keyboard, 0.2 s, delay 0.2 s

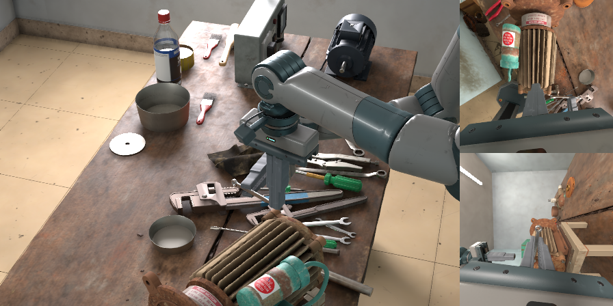R 17 1026 1177, -48 -4 -87, 12 99 -11, 9. L 65 910 1009, 0 100 0, -83 0 56, 0. Camera 1284, -1 62 78, 100 2 0

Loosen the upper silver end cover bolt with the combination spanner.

R> d17 r31 s16 i15 j16 x9
